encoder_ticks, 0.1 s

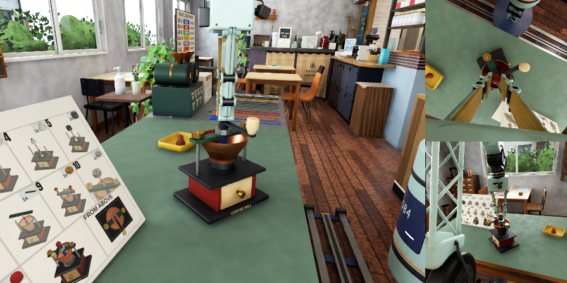R joints -4 19 126 0 35 168, 590 40 231, 0 0 -100, -28 96 0, 25. Torso joints 145. Camera 503 674 380, 17 -93 -34, -98 -19 2
2000,2268,3482,2045,2443,3960,25,145

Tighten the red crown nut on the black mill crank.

2001,2267,3482,2045,2444,3960,38,145
